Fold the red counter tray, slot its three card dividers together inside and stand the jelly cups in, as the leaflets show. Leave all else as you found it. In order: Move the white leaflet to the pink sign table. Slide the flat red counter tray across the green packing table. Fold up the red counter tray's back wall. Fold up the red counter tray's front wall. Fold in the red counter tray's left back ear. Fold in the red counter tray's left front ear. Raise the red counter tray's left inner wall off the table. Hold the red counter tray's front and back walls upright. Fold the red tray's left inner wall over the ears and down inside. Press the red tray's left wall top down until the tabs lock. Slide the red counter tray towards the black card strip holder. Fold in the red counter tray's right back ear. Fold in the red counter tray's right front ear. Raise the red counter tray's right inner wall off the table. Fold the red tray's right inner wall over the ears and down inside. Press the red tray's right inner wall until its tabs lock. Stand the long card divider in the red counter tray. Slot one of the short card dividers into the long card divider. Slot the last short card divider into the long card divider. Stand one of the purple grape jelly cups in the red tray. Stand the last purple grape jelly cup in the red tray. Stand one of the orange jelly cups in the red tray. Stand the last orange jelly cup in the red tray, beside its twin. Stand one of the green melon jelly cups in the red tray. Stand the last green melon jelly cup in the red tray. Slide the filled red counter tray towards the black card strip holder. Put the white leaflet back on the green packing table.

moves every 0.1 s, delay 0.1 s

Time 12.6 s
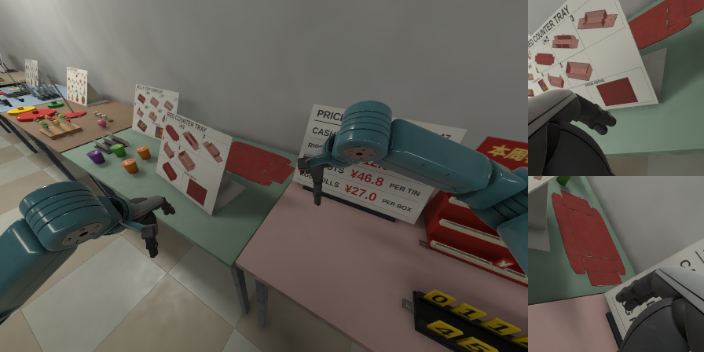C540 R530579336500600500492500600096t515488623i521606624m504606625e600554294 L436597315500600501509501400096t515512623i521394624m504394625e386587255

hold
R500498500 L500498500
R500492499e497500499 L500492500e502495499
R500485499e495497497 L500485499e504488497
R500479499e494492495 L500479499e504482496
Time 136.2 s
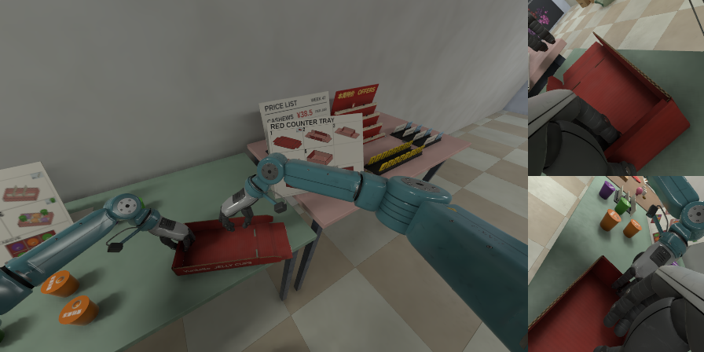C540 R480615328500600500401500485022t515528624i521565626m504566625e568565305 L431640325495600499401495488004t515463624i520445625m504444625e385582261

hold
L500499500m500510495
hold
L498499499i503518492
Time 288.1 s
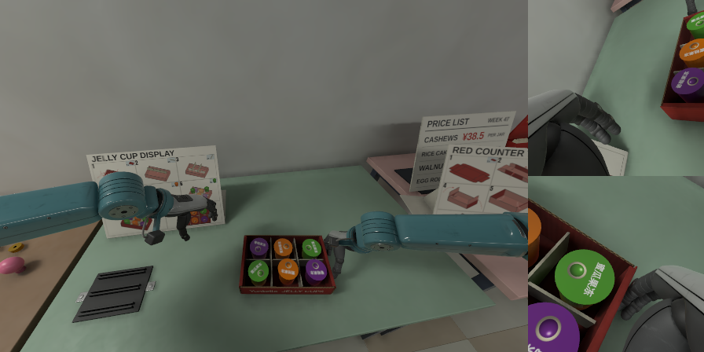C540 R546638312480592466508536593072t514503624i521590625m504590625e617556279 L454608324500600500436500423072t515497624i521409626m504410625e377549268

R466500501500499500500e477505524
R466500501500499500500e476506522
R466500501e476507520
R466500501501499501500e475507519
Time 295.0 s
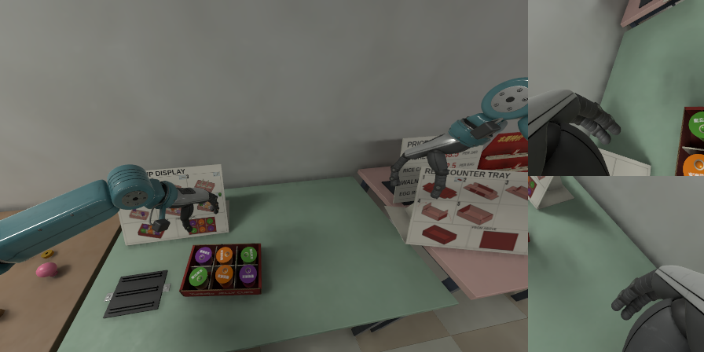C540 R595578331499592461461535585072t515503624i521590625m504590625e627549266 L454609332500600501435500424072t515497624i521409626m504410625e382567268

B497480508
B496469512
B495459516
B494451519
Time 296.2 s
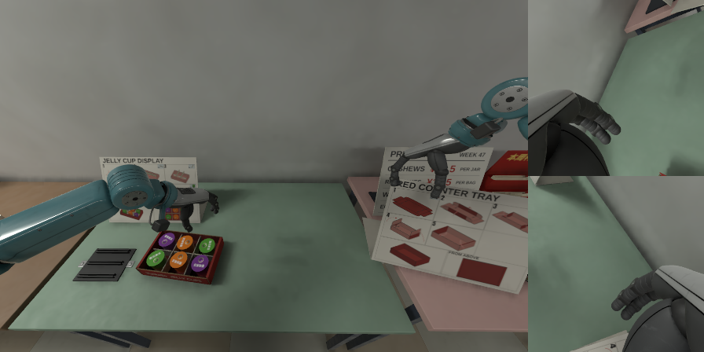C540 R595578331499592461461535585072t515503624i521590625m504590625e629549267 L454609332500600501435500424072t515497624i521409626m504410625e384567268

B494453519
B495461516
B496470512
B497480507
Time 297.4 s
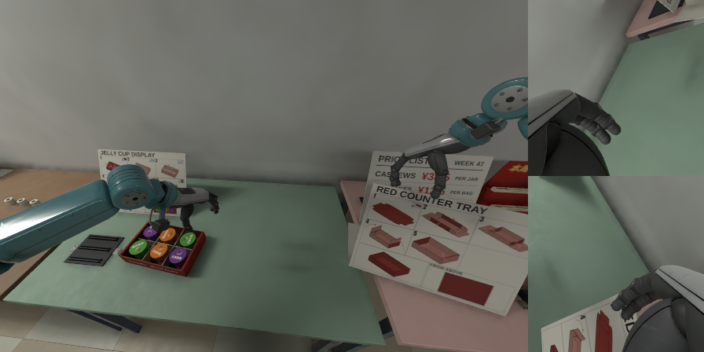C540 R595578331498592461461535585072t515503624i521590625m504590625e627549266 L454609332500600501435500424072t515497624i521409626m504410625e381567269

hold
hold
R522500505500507498500t500504500i500495500m500496500 L501495493500507500500
R543499510500514495500t500510500i500489500m500490500 L501490485500513500500
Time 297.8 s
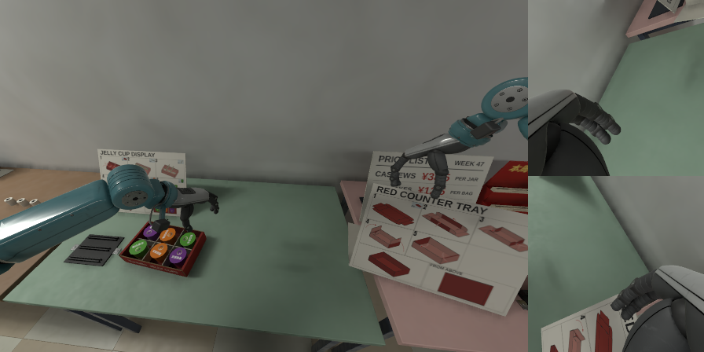C540 R596578331498592461462535585072t515503624i521590625m504590625e627549265 L454609331500600500434500424072t515497624i521409626m504410625e381567268

R554499512500518494500t500512500i500487500m500488500 L502488482500516500500
R555500512500518494500t500511500i500487500m500488500 L503488481500517500500
R555500512501518493500t500510500i500490500m500489500 L502488482500517500500
R554500512501518493500t500508500i500495500m500495500 L502489482499517500500
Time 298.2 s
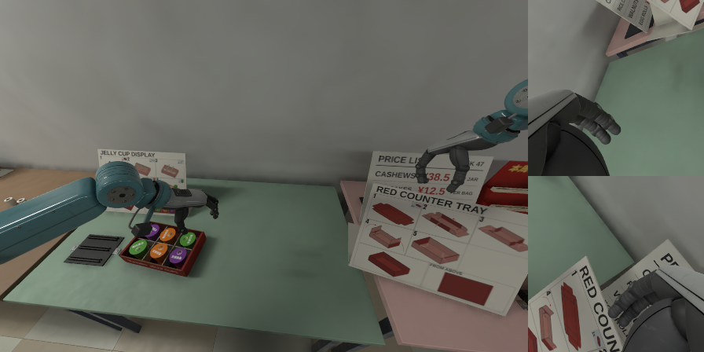C540 R618578336495592461487538592044t515516624i521575625m504576625e627548266 L454604324500600501419500442072t515497624i521409626m504410625e378564266

R551502510500517493500t500502500i500497500m500496500 L502489481499517500500
R543507508500515494500t500503500 L502489481499517500500
R526516501500509496500i500498500 L502489482499517500500
R510523494t500502500i500499500 L502489483499515500500
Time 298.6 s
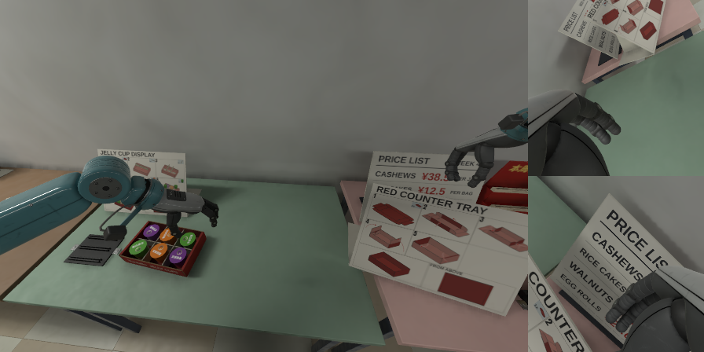C540 R637580339494593463511538592034t515522625i521570625m504571625e626548268 L455600316500600500407500463072t515497624i521409626m504410625e377562265

R501517494 L501493489500510500500
Ri500501500
hold
hold
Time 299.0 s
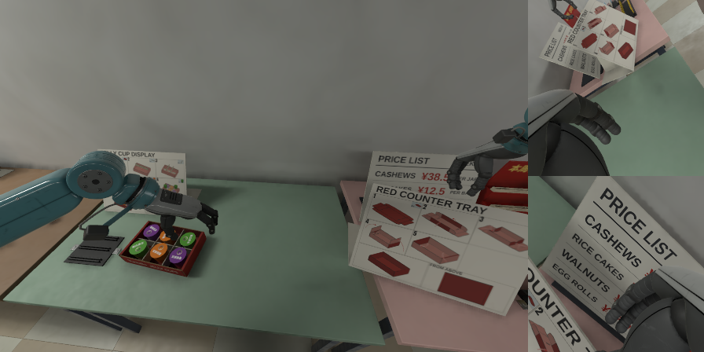C540 R638585338495593463513538592032t515523625i521570625m504570625e627549265 L455597312500600501403500475072t515497624i521409626m504410625e377561265

hold
R500508497t500506500i500496500m500495500
R498515494500501500500
R498518493t500505500i500496500m500495500
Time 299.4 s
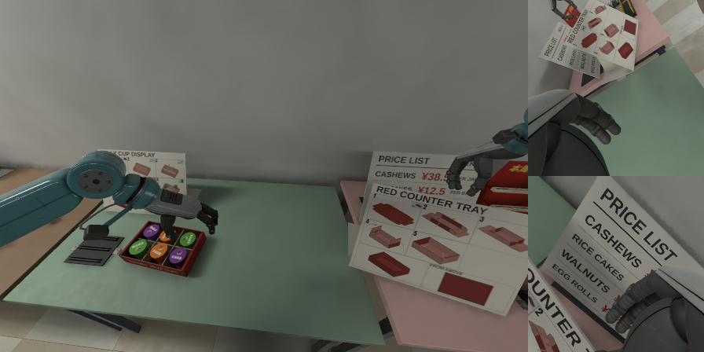C540 R638588337495593463513538592027t515526625i521569625m504568625e628549263 L456597312500600500403500475072t515497624i521409626m504410625e377561265

R497517493t500505500i500496500m500495500
R497517493t500504500i500496500m500495500
R498515494t500504500i500496500m500495500
R499510496t500505500i500495500m500495500
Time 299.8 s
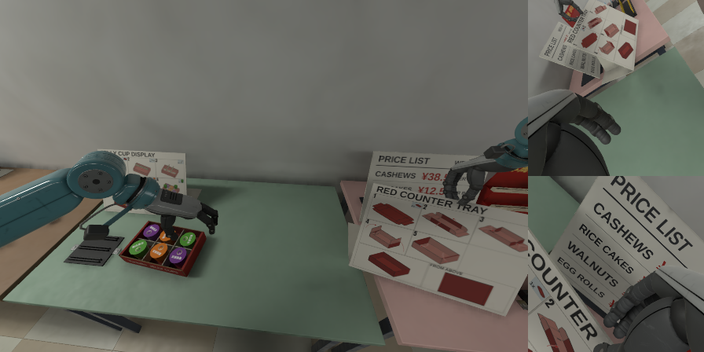C540 R636595334495593463513538592016t515532625i521563625m504561625e630549259 L456597312500600500403500475072t515497624i521409626m504410625e377561265

Rt500505500i500495500m500495500
R500500500t500505500i500495500m500495500
Rt500505500i500495500m500495500
Rt500505500i500495500m500495500
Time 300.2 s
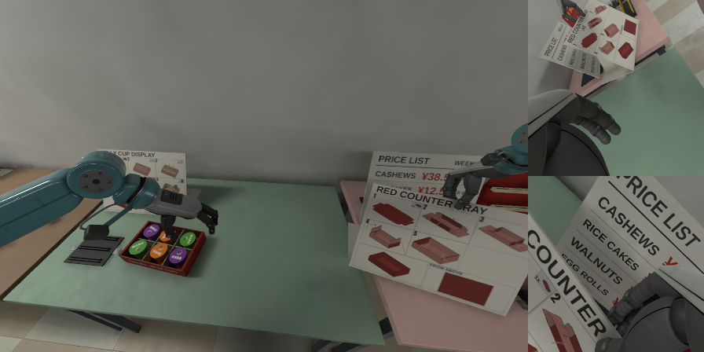C540 R636596333494593463513538592004t516537625i521558625m504555625e630549258 L456597312500600500403500475072t515497624i521409626m504410625e377561265

Rt500500499i500495500m500496500
Rt500503499i500497500m500499500
Rt501515495i499493497m500497498
Rt502526489i499487493m501493495
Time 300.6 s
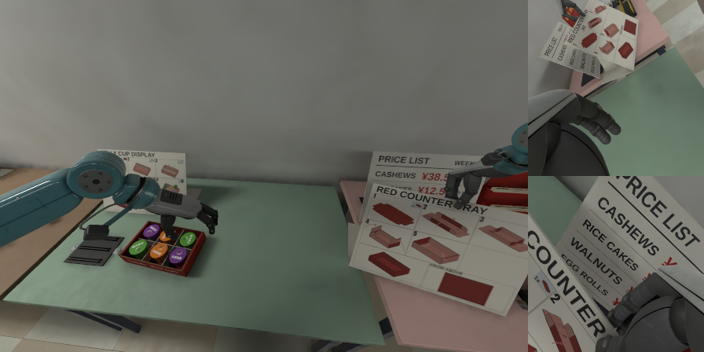C540 R636596333494593463513538592000t516538625i521554626m504552626e630549258 L456597312500600500403500475072t515497624i521409626m504410625e377561265

Rt503533484i499482490m501491494
Rt503530485i499481490m501490494
R500499501496500500500t503529486
R501497502489500501500
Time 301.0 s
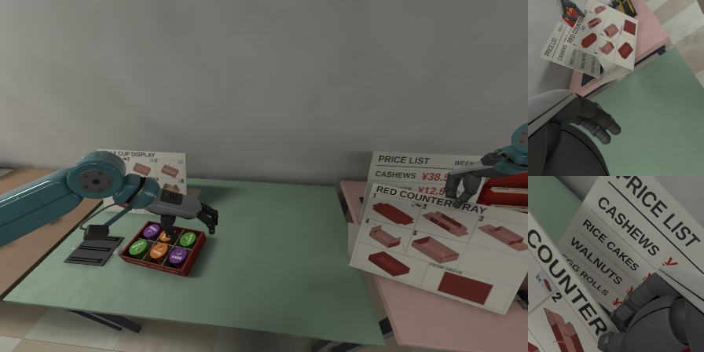C540 R636596333494592462513538591000t516541624i518554625m506552625e629549259 L456597312500600500403500475072t515497624i521409626m504410625e377561265

R500494503485500502500
R499490503486500502500
R499482502490500501500
R500472500495500500500
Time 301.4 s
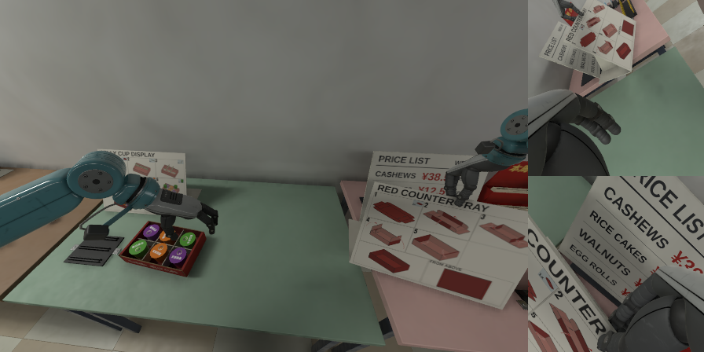C540 R636593333492584446512555583000t516541624i519553624m506552625e623551272 L456597312499600500403500475072t515497624i521409626m504410625e377561265

R500474499498500500500
R500486500
R500496500
hold
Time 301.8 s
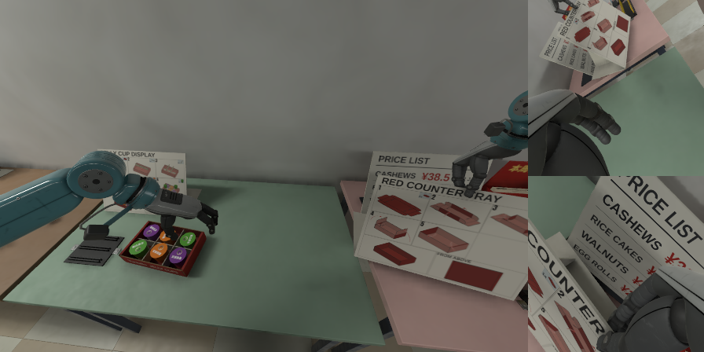C540 R636585334491582444512557581000t516540624i519553624m506551624e622549274 L456597312500600500403500475072t515497624i521409626m504410625e377561265

hold
hold
hold
R499499500
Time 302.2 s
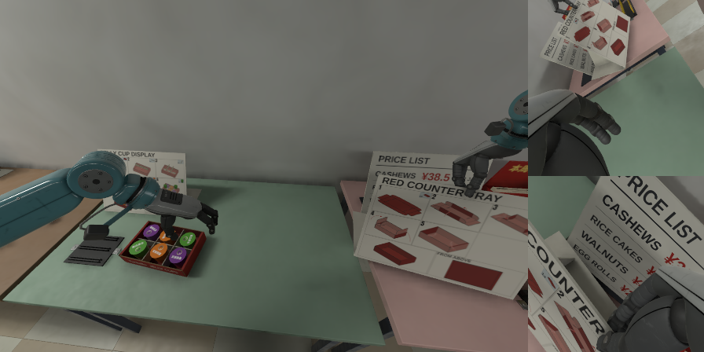C540 R636585333492582444512557581000t516540624i519553624m506551624e622549274 L456597312500600500403500475072t515497624i521409626m504410625e377561265

hold
hold
hold
hold
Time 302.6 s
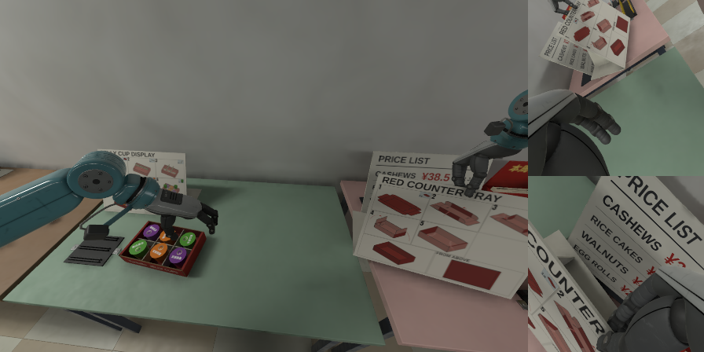C540 R636585333492582444512557581000t516540624i519553624m506552624e622549274 L456597312500600500403500475072t515497624i521409626m504410625e377561265

R496499500
R478499501t502530485i501482492m499490495e502500496
R459499501499499500500e503500494
R449499501e501503496
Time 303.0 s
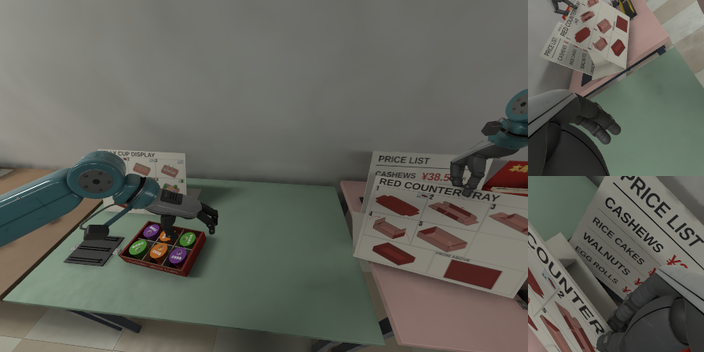C540 R630585334492582444512557581000t516540624i519553625m505551624e623549273 L455597312499600500403500475072t515497624i521409626m504410625e377562265

R447499501
R447499501500499501500
R447500501
R447500501499499501500
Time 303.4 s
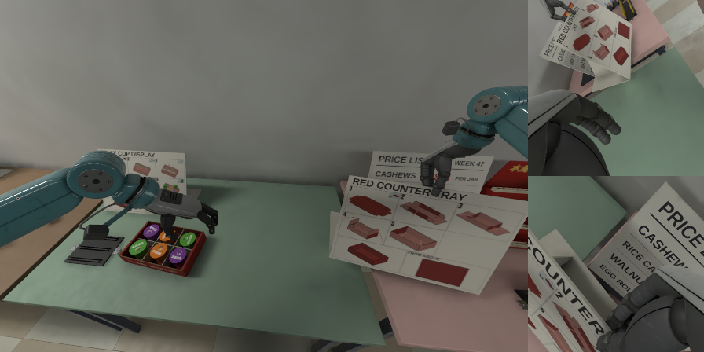C540 R609585334493582443511557581000t516540624i520553625m505551625e622551274 L455597312499600500403500475072t515497624i521409626m504410625e377561265

R447499501499499501500
R448499501e489500515
R448499501500499500500t501531485i499483492m500491496e488497516
R448499501e485496519
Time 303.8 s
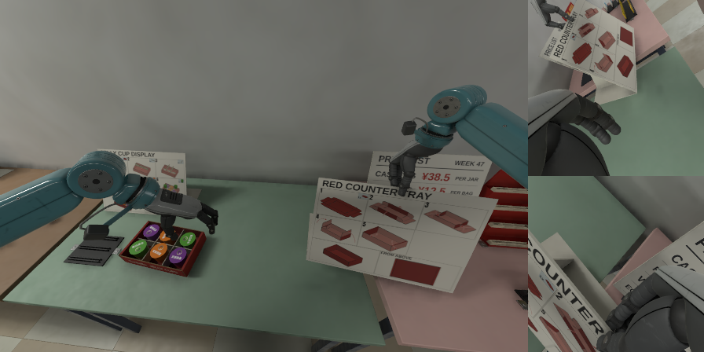C540 R587585335494582443510557581000t516540624i521553625m505551624e617552281 L456597312499600500403500475072t515497624i521409626m504410625e377561265

R448499502i497485493m500492496e483494520
R448499502499499501500t500532484i494491496e481492521
R448500501t502532484i496490495e478494522
R448500501500499501500i499484493e476493522
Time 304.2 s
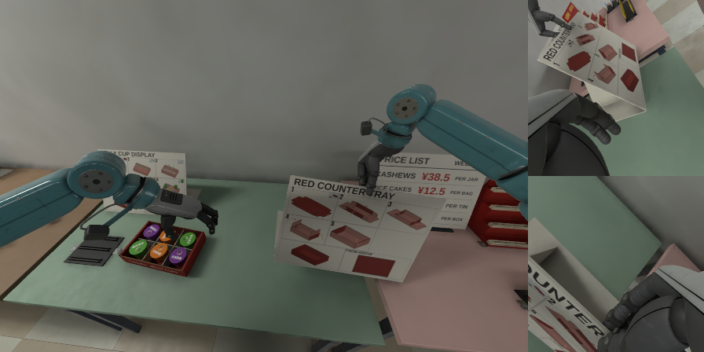C540 R565585336495582443508558581000t514540624i521553625m503553625e609550290 L456597312499600500403500475072t515497624i521409626m504410625e377562265

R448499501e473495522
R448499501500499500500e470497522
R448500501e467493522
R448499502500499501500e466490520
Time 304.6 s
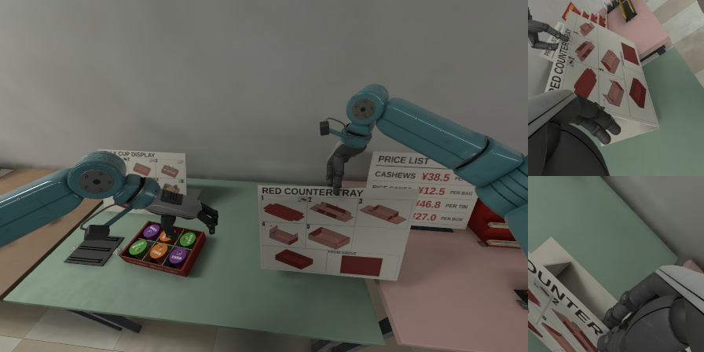C540 R543585336496582443507558581000t515540624i523553625m503552625e597547300 L455597312499600500403500475072t515497624i521409626m504410625e377562265

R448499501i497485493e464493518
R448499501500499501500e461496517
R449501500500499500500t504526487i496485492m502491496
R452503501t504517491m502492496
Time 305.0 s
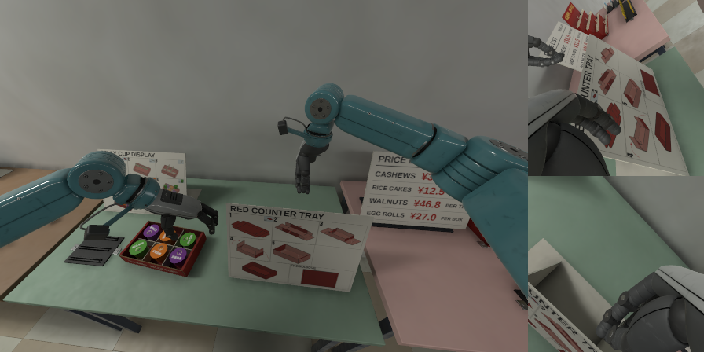C540 R521585337496582442506558581000t515555619i524547623m503550624e580545307 L456597312499600500403500475072t515497624i521409626m504410625e377562265

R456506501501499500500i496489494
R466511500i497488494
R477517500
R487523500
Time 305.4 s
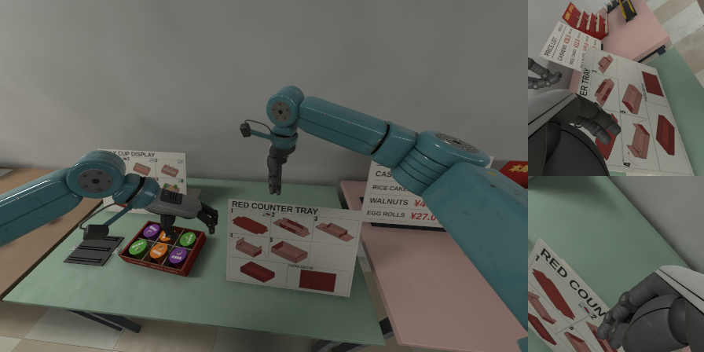C540 R505588337497582443505557582000t515557618i522548623m505550624e568546310 L456597312499600500403500475072t515497624i521409626m504410625e377561265

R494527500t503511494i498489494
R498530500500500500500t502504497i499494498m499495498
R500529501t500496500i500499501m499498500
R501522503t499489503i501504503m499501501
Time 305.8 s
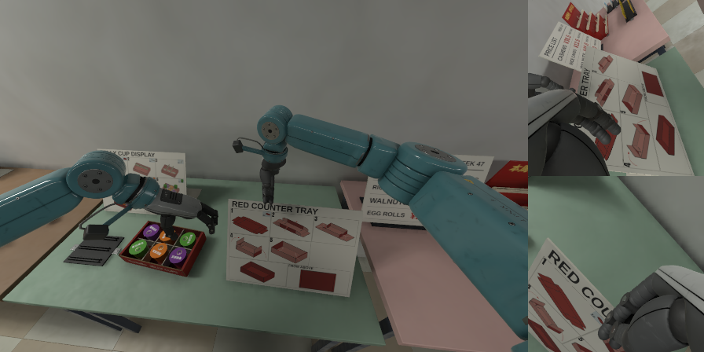C540 R502600338497582443505557582000t514556618i522548624m503550625e566553309 L456597312500600500403500475072t515497624i521409626m504410625e377561265

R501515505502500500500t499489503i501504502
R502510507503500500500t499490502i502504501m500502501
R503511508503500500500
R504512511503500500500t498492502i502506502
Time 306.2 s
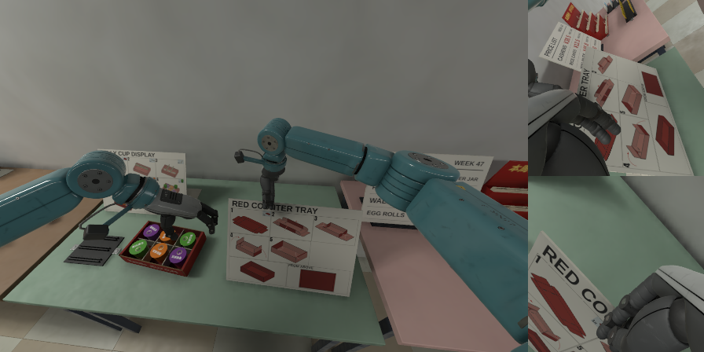C540 R502604340497584445505555584000t514552618i523547624m504545623e566554310 L456597313500600501403500475072t515497624i521409626m504410625e377561266

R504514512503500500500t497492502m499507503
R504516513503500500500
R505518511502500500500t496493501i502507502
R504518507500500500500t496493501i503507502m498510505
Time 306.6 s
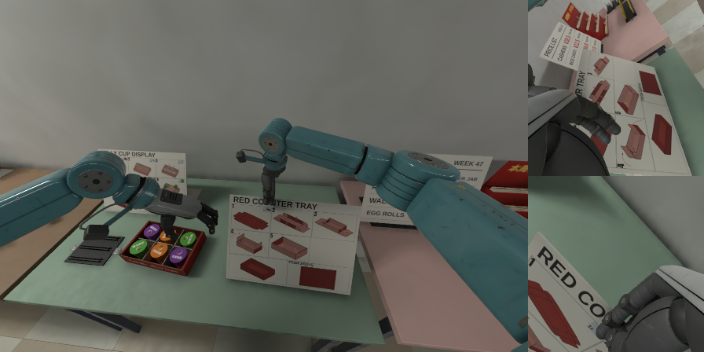C540 R503605346497588452505548588000t515549618i523548624m504541621e566554310 L456597313500600501403500475072t515497624i521409626m504410625e377562266

hold
Rm497514508
Ri502508502m496515508
Rt495493502
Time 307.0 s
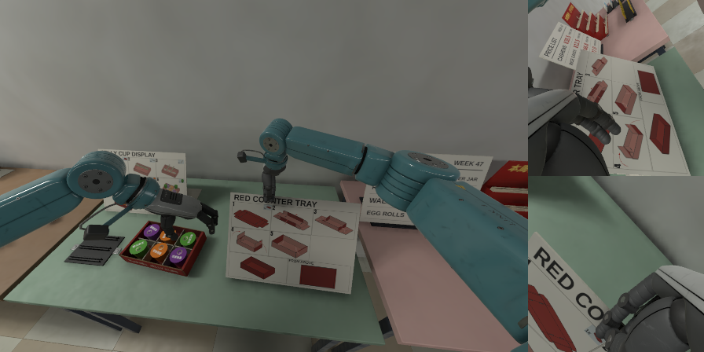C540 R503606347497589454505546589000t516548617i524548624m506536618e566554310 L456597313500600501403500475072t515497624i521409626m504410625e377562266

Rt494491502i502510503m496512507
Rt494483503i503515504m495522509
R503514499t494474503i504521505m494531510
R503513499t494472503i504525505
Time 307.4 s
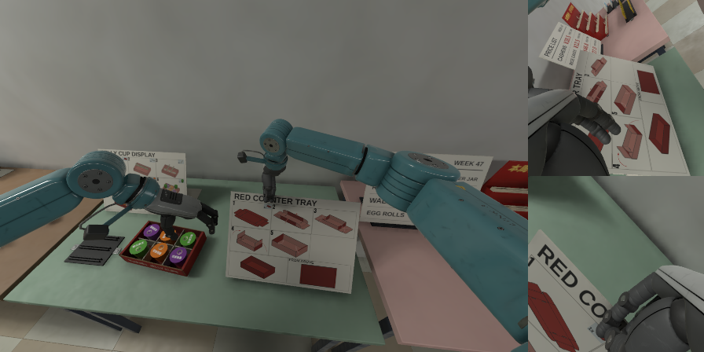C540 R503606347497589454505546589000t516542617i526559627m505540619e567554310 L456597312500600501403500475072t515497624i521409626m504410625e377561266

R503506501498500500500i500515502m496531509
R503491507499500500500t499491502i499509501m499518502
R503475510501500500500t502499502i498501499m501513500
R503472510503500500500i497498498m502508498
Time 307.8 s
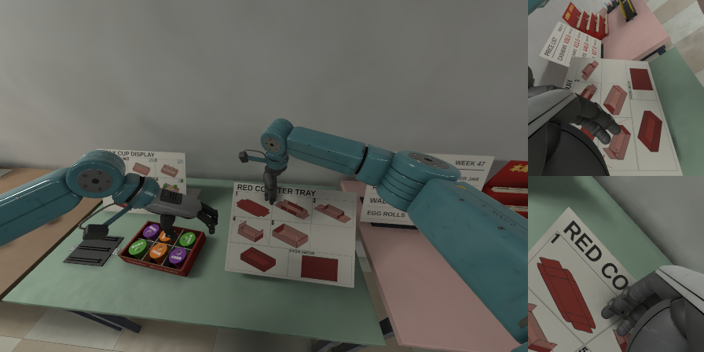C540 R505603349498589454505546588038t511520621i526575629m501573627e566553309 L456597312500600500403500475072t515497624i521409626m504410625e377561265

R503473511503500500500t502501502m502503498
R503474513503500500500t502501502i497499499m503500498
R502480509i498499499m502496500
R501489504501500500500m500495500
